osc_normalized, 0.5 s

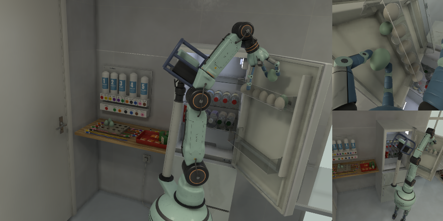R 292 -47 758, 65 -10 -75, -30 88 -38, 96, tips 0 -46 146, 97 56 127, -7 7 147. Base. Camera -571 -948 925, 36 88 -31, 93 -35 7

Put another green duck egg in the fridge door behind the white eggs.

[0.281, 0.035, -0.182, 0.018, 0.191, 0.001, -0.14, 0.000, 0.000, 0.000, 0.000, 0.000, 0.000, 0.000, 0.000, 0.000, 0.000, 0.000, 0.000]
